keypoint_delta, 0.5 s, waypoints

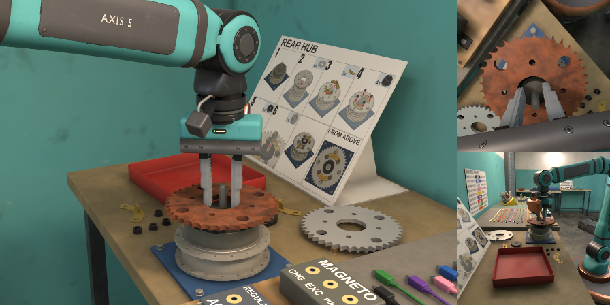R -9 325 758, 0 100 0, -99 0 11, 29. Base. Camera 438, 0 32 95, 100 0 0

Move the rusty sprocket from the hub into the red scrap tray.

R499455509516501499482501502 B500500500
